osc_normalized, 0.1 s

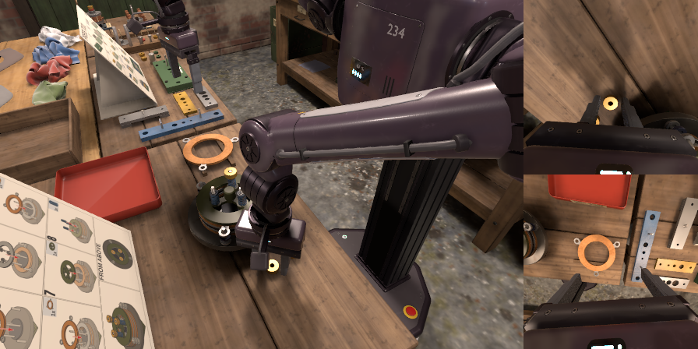R 427 -335 202, 0 1 -100, 19 -98 -1, 110. L 433 129 17, 1 0 -100, 74 -67 0, 38. Base. Camera 574 424 537, -30 -68 -66, -90 44 -5

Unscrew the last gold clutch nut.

[0.000, 0.000, 0.000, 0.000, 0.000, 0.000, -1.00, -0.001, 0.001, 0.029, 0.001, 0.001, -0.028, 0.31, 0.000, 0.000, 0.000]
